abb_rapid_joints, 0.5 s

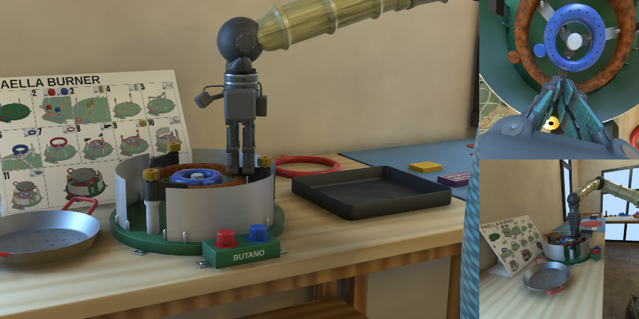R joints 120 20 64 99 117 73 18, 709 50 102, 0 0 -100, 77 -63 0, 9. Torso joints 535. Base. Camera -290 748 406, 80 -55 -24, -57 -82 0
MoveAbsJ [120.4,19.9,63.8,99.4,116.9,72.7,18.0], vmax, fine, tool0;
g_MoveTo 9.5;
Set_torso [535.0];
Set_base [0.0,0.0,0.0];

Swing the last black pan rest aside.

MoveAbsJ [121.0,20.0,64.2,99.1,117.5,73.5,17.7], vmax, fine, tool0;
g_MoveTo 0.1;
Set_base [-0.1,0.0,0.0];
